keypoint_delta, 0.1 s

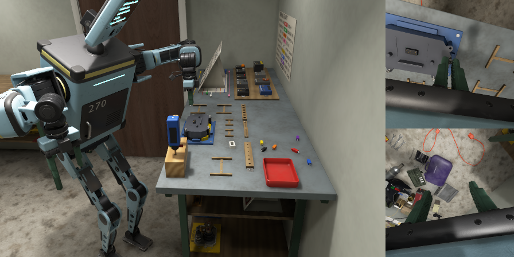R -422 506 773, 1 100 0, 70 -1 71, 70. L -31 522 1350, 2 100 0, 12 0 99, 8. Base. Camera 650, -2 44 90, 100 4 0

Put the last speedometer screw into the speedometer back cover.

R502499502499500500499500500 L502501502498500491500500507 B498495505
